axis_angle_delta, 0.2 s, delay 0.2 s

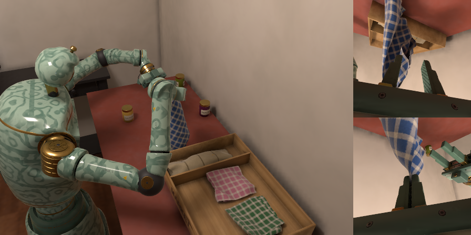R 577 -108 295, 48 68 -55, -82 58 -1, 2. L 569 19 215, 28 -77 -57, 94 33 1, 36. Base. Camera 239 -1020 906, 28 75 -60, 93 -35 -1

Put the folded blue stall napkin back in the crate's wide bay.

right position: 0.0 0.0 0.0; gripper: 0.0
left position: 0.6 -1.9 -0.7; rotation: 0.27 0.14 0.95 0.4; gripper: 2.3
base: 0.0 0.0 0.0
